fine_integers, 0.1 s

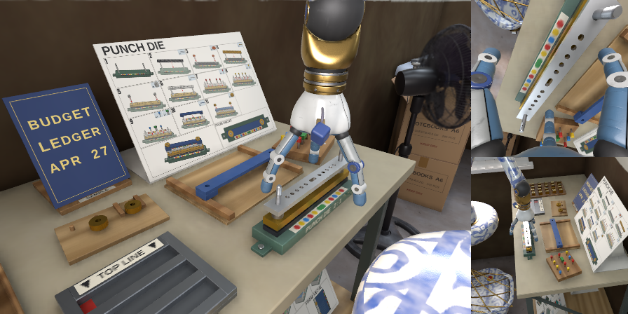R 385 -90 869, 1 1 -100, 100 3 1, 142, tips 0 -82 147, 70 41 147, -71 41 147. Base. Camera 158 301 1126, 65 -61 -44, -69 -72 -2
38521,-8952,86871,21881,22527,175,14210,0,-8151,14675,7026,4078,14679,-7064,4074,14683,0,0,0

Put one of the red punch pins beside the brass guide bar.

38526,-8948,87450,21877,22529,171,12504,0,-6851,14676,6026,3478,14679,-6064,3474,14683,12,9,0
